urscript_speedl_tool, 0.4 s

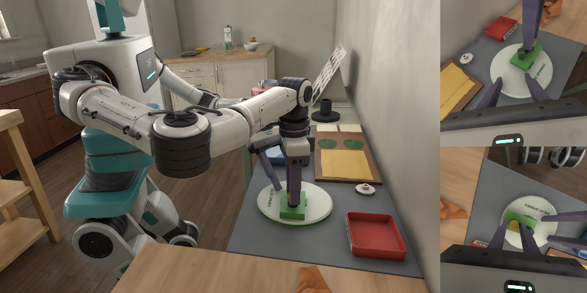R 139 428 610, 0 100 0, 5 0 100, 36. L 151 466 727, 31 72 -62, -90 0 -44, 64. Base. Camera 497, -4 42 91, 99 10 0

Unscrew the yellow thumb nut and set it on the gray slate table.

speedl(in_tool([-0.001, 0.000, -0.001, 0.00, 0.00, 2.08]), a=5) # right
rq_move(183) # right
speedl(in_tool([0.000, 0.000, 0.000, 0.00, 0.00, 0.00]), a=5) # left
rq_move(127) # left
set_base([0.000, 0.000, 0.000])
